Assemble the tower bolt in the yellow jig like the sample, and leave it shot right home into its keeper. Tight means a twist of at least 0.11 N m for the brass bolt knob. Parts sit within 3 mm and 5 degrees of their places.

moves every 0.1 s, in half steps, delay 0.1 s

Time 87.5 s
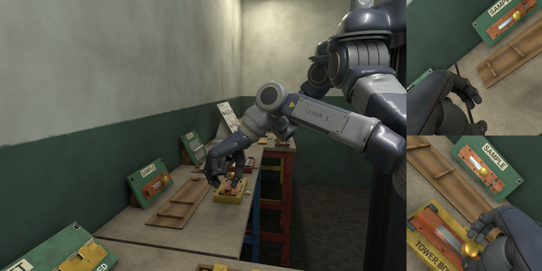C509 R527571488500600500400500505027t515526624i524568625m506567625r490540566l479539559e591540553 L515553414500600501597500474025t515474625i524433625m507434625r490459566l479461560e590527351

Rt500499500i500496500
Ri500496500m500496500
Ri500496500m500496501
Ri500496500
Ri500496500m500496500
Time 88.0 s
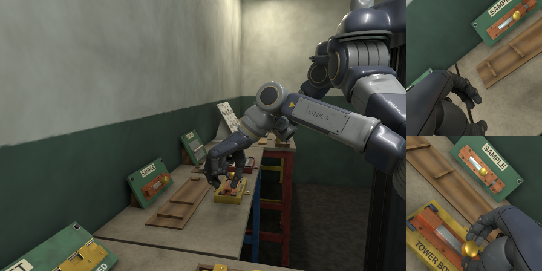C509 R527571488500600500400500505022t515525624i524562625m506562626r490540566l479539559e591540554 L515553414500600501597500474025t515474625i524433625m507434625r490459566l479461560e590527351

Rt501504500i499499500m500498499
Rt501513497i499495498m500495497r500500498l500501498
Rt502522494i498491497m500491496r500500497l501500497
Rt502524492i498489496m499489495l501500497
Rt502524492i498488496m499488495r500500497l501501497
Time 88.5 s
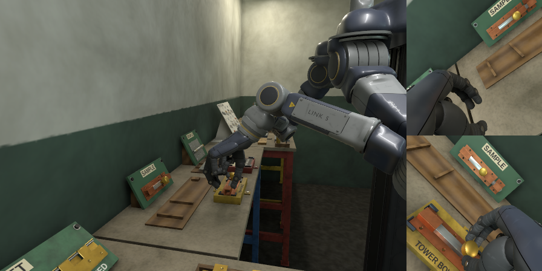C509 R527571488500600500400500505018t515528624i524561625m506560625r490540563l479539557e591540554 L515553414500600501597500474025t515474625i524433625m507434625r490459566l479461560e590527351

R501500502500506500500i498487496r500500497l501500497
R502500503500514500500l500500498
R503500505502524499500r500500497l500500498
R503502505502532499500
R502502503500530500500
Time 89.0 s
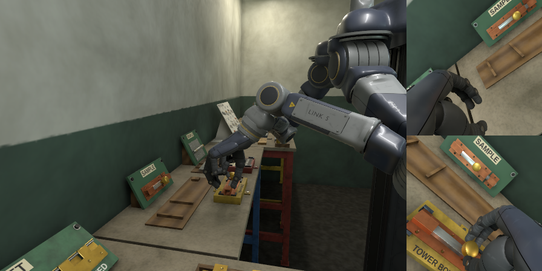C509 R527571489500600500402500522017t512528624i524560625m506560625r490540559l479540553e590543549 L515553414500600501597500474025t515474625i524433625m507434625r490459566l479461560e590527351

R502502503500524500500t506523493r500501498l500501498
R504502502500514500500
hold
Rt509524492i497490496m500488495r499501499l500501499
hold
R504502502500502500500
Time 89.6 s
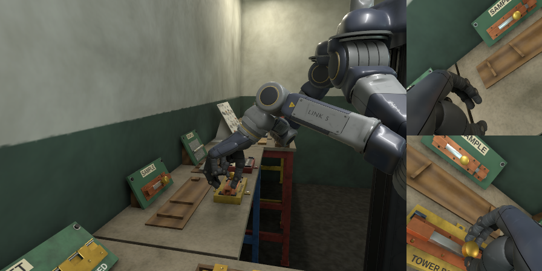C509 R527571489500600500405500532017t511528624i524560625m506561625r490542557l478541551e589544546 L515553413500600501597500474025t515474625i524433625m507434625r490459566l479461560e590527351

R504502502500518500500t510524492i498489496r500501499
R504504502500534500500e481504472
R504504502502528499500
hold
Rt513523493m499487494r500501499
